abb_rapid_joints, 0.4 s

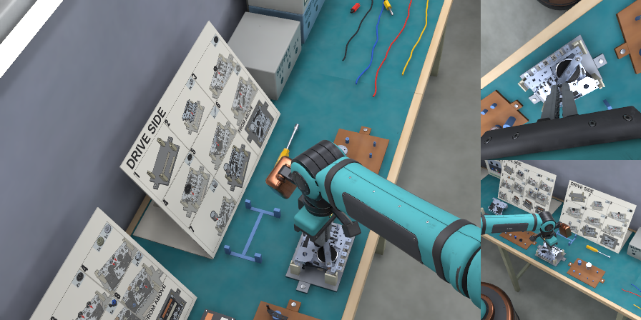R joints 16 -2 114 0 68 -14, 595 -149 845, 0 0 -100, 3 100 0, 7. Camera 178 419 2014, 45 -42 -79, -77 -63 -10
MoveAbsJ [15.5,-1.7,113.9,-0.2,67.7,-13.8], vmax, fine, tool0;
g_MoveTo 6.8;

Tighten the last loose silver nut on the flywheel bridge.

MoveAbsJ [16.2,-2.0,114.1,0.0,67.5,27.9], vmax, fine, tool0;
g_MoveTo 5.9;
